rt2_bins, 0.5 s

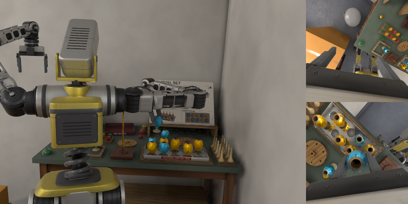R 236 -395 177, -26 -21 -94, -63 78 0, 47. L 430 222 424, 0 0 -100, -2 -100 0, 110. Base. Camera -972 -19 547, 94 -27 -20, -27 -96 4

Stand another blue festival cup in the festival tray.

0 120 118 128 129 127 123 157 128 128 128 128 128 128 0 128 128 128
